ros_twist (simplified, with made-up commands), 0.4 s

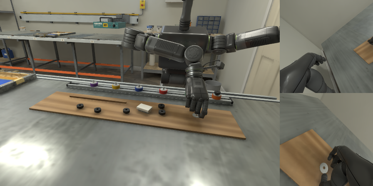R 628 64 9, 0 0 -100, 99 17 0, 26, tips 16 18 106, 17 75 108, 6 44 74, -10 40 66, -22 39 59. L 504 383 332, 0 0 -100, -100 0 0, 96, tips 15 12 123, 21 -106 124, 4 -106 125, -13 -107 122, -28 -104 102. Base. Camera 1186 -51 337, -89 -17 -42, -20 98 2

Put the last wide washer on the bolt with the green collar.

right_twist: {linear: {x: 0.000, y: -0.001, z: -0.024}, angular: {x: 0.00, y: 0.00, z: 0.00}}
right_gripper: {position: 0.027}
right_thumb: {thumb_x: 0.000, thumb_y: 0.000, thumb_z: 0.000}
right_index: {index_x: 0.000, index_y: 0.000, index_z: 0.000}
right_middle: {middle_x: 0.000, middle_y: 0.000, middle_z: 0.000}
right_ring: {ring_x: 0.000, ring_y: 0.000, ring_z: 0.000}
right_little: {little_x: 0.000, little_y: 0.000, little_z: 0.000}
left_twist: {linear: {x: 0.000, y: 0.000, z: 0.000}, angular: {x: 0.00, y: 0.00, z: 0.00}}
left_gripper: {position: 0.096}
left_thumb: {thumb_x: 0.000, thumb_y: 0.000, thumb_z: 0.000}
left_index: {index_x: 0.000, index_y: 0.000, index_z: 0.000}
left_middle: {middle_x: 0.000, middle_y: 0.000, middle_z: 0.000}
left_ring: {ring_x: 0.000, ring_y: 0.000, ring_z: 0.000}
left_little: {little_x: 0.000, little_y: 0.000, little_z: 0.000}
cmd_vel: {linear: {x: 0.000, y: 0.000}, angular: {z: 0.000}}
